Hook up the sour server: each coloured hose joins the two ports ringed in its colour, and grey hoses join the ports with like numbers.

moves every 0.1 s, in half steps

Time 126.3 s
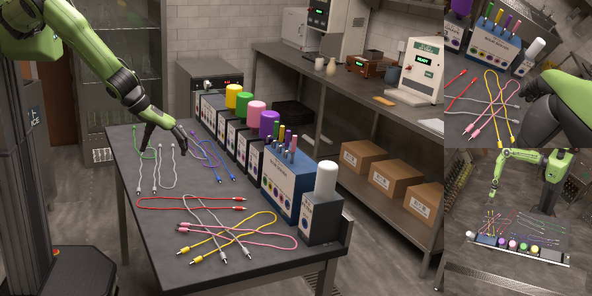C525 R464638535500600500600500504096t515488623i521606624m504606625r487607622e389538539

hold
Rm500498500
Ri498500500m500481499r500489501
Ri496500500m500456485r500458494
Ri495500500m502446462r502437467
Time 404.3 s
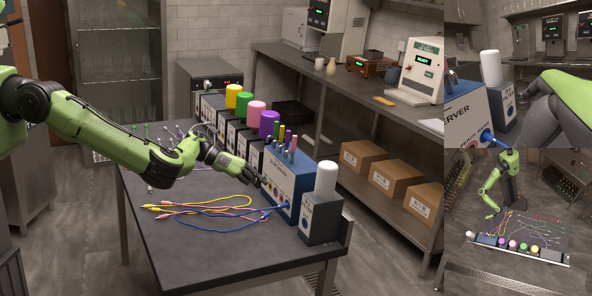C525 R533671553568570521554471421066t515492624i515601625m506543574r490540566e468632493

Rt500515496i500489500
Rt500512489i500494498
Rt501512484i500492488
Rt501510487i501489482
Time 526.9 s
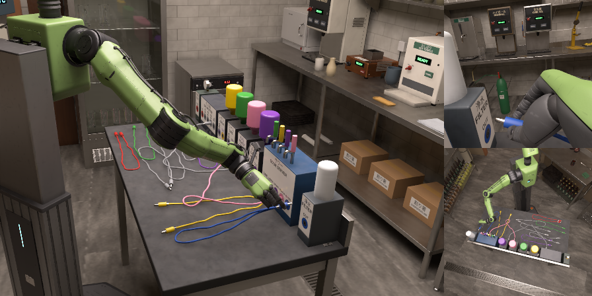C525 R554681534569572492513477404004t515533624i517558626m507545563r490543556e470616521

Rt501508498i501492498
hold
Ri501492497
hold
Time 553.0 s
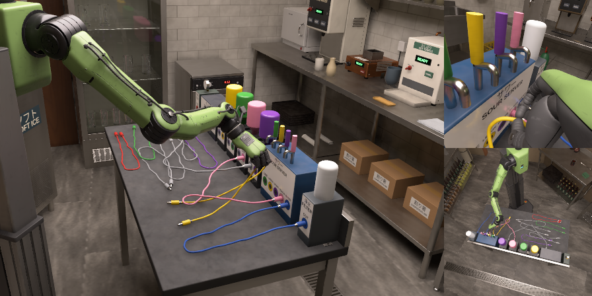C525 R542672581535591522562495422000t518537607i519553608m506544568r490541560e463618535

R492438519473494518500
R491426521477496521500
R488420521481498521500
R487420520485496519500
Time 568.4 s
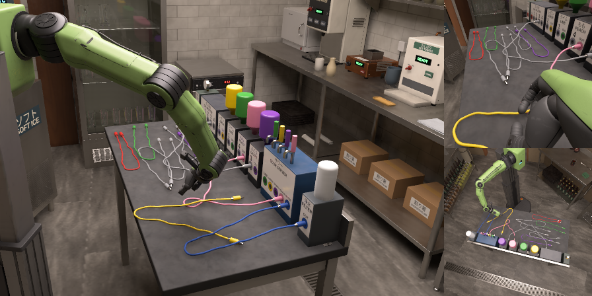C525 R477685553446584503516506598007t517531607i518563608m506543574r490540566e471583506

R525520462503484473500
R511536476494494470500
R500540486488500471500
R496538492486504474500
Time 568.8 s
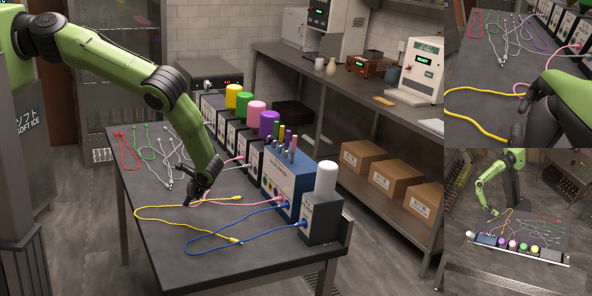C525 R480692548463593498513507599007t517531607i518563608m506543574r490540566e470583504

R493528496486504478500
R495518497488504485500
R497510498
hold
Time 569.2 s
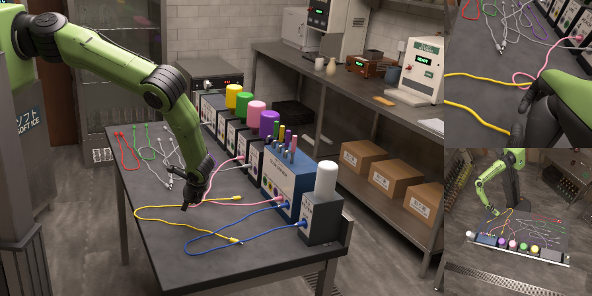C525 R479696547474596491517513598007t517531607i518563608m506543574r490540566e469583503

R500500500500500500500
hold
R497502501501500498500
R491516499503504492500
R484532499506510487500
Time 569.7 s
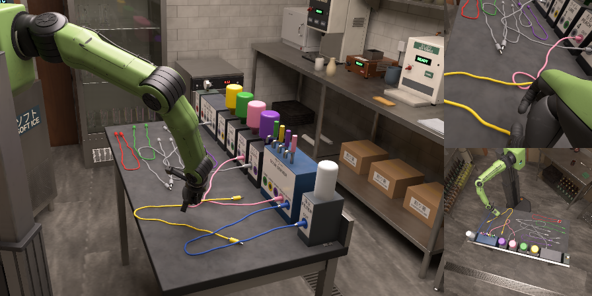C525 R479698547476597492518512598007t517531607i518563608m506543574r490540566e468584502

R479542498508512484500
R478546500507510483500
R479542503504510486500
R481538504505508489500
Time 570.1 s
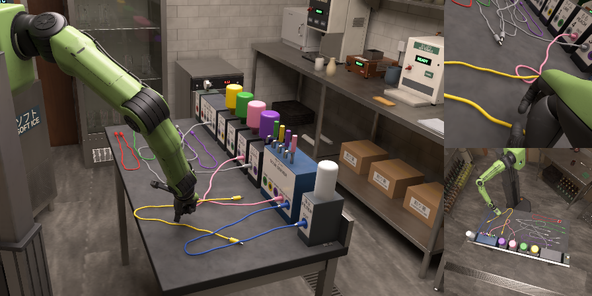C525 R475707547487599499527505596007t517531607i518563608m506543574r490540566e459596493

R485534504504506491500
R489530502503506492500
R493524500
R493518500502504497500
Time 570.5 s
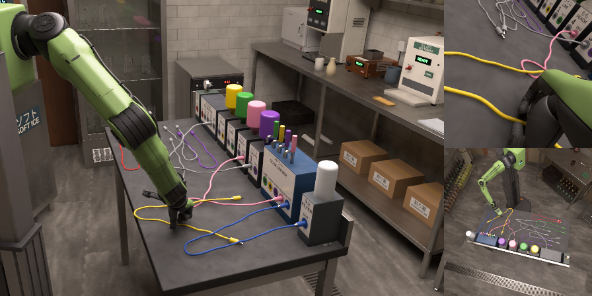C525 R472714548492600502531501595007t517531607i518563608m506543574r490540566e452604491

R497510501
hold
hold
Rt500504500i500496500
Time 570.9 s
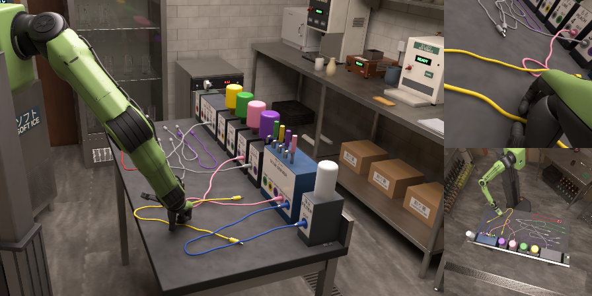C525 R472715548493600502532500595007t517531606i518563607m506543574r490540566e451606491

Rt500505500
Ri500496500
Ri500496500
R498500499i500496501
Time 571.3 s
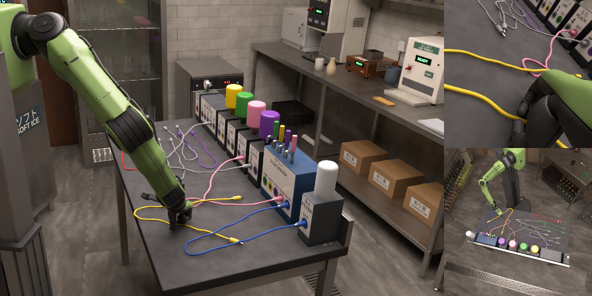C525 R472715548493600502532500595000t517536606i518558607m506543574r490540566e451606491

Rt500501500i500496501
Rt500502500i500496500
Rt500503500i500496500
Ri500496500
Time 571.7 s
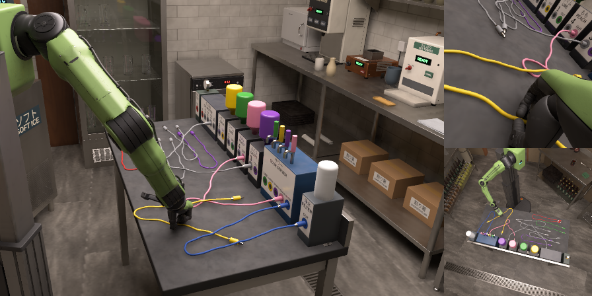C525 R472715548493600502532500595000t517537607i519555608m506543574r490540566e451606491

Rt500504500i501495500
Rt500499500i500498500
R499500497t500503498i500497498
Rt501505497i501496497m500500497r500500497
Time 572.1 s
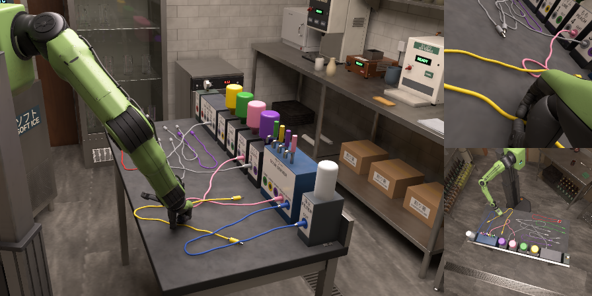C525 R472715548493600502532500595000t518537607i519554608m506543574r490540566e451606491

hold
Rm500500497r500500497
Rt500505498m500500497r500500497
Rm500500497
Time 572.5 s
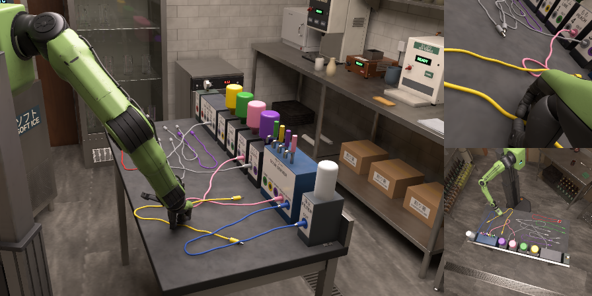C525 R472715548493600502532501595000t518537606i519554608m506543570r490541561e451605491

Rm500500497r500500497
Rm500500497
R500498500500500500500m500500497r500501498
R500494500499498502500m500501498
